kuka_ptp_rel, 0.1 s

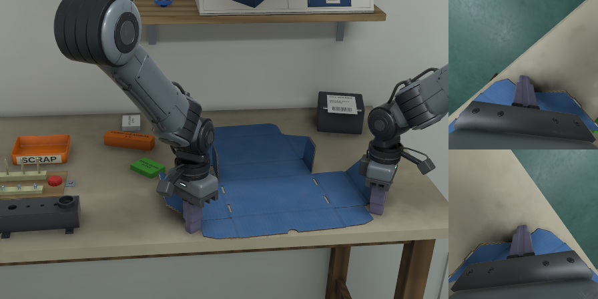R joints -35 19 -29 87 4 -47 -23, 73 -200 12, 0 0 -100, -82 58 0, 0. L joints -33 22 -33 87 3 -47 -19, 74 198 12, 0 0 -100, 82 58 0, 0. Torso joints 727. Base. Camera -969 351 746, 87 -18 -47, -19 -98 2

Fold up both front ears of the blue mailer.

R: PTP_REL {A1 -0.07, A2 -0.02, A3 -0.20, A4 0.25, A5 0.26, A6 -0.19, A7 -0.06}
R: GRIP(1.2)
L: PTP_REL {A1 -0.03, A2 0.10, A3 -0.37, A4 0.30, A5 0.43, A6 -0.31, A7 -0.20}
L: GRIP(0.4)
